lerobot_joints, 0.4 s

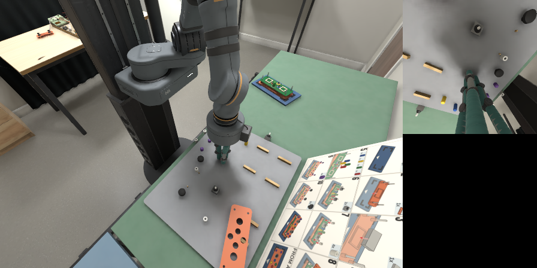R joints -43 77 34 121 -7 30 -24, 441 -75 27, 0 0 -100, -31 -95 0, 11. Torso joints 720. Base. Camera 605 -362 572, -41 47 -78, 79 61 -5
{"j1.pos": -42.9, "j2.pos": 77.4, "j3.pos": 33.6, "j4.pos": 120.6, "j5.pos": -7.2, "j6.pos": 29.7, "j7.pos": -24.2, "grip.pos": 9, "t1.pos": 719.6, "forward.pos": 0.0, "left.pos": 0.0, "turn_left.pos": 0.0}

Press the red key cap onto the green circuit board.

{"j1.pos": -42.7, "j2.pos": 76.8, "j3.pos": 30.3, "j4.pos": 121.2, "j5.pos": -8.0, "j6.pos": 32.8, "j7.pos": -25.1, "grip.pos": 5, "t1.pos": 719.7, "forward.pos": 0.0, "left.pos": 0.2, "turn_left.pos": 0.0}
